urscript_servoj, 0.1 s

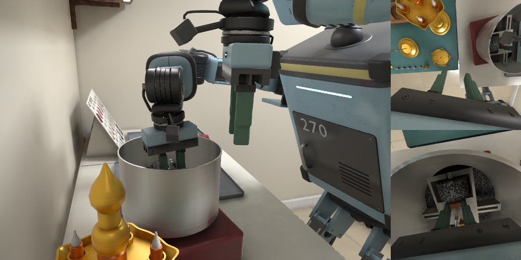R joints 121 13 -97 78 103 -88 -27, 526 -30 980, -8 0 -100, 100 3 -8, 25. L joints 145 35 -100 94 -65 96 -144, 493 178 1147, 0 0 -100, -37 -93 0, 40. Torso joints 431. Base. Camera 699 511 1261, -37 -89 -28, -93 38 2
servoj([2.1200, 0.2183, -1.7012, 1.3630, 1.7908, -1.5305, -0.4717]) # right
rq_move(198) # right
servoj([2.5247, 0.6168, -1.7507, 1.6376, -1.1295, 1.6766, -2.5196]) # left
rq_move(161) # left
set_torso([0.431])
set_base([0.000, 0.000, 0.0000])

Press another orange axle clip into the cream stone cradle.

servoj([2.1453, 0.2476, -1.7330, 1.4578, 1.7437, -1.4624, -0.4056]) # right
rq_move(255) # right
servoj([2.5220, 0.6163, -1.7520, 1.6371, -1.1305, 1.6752, -2.5202]) # left
set_base([0.000, 0.000, -0.0001])
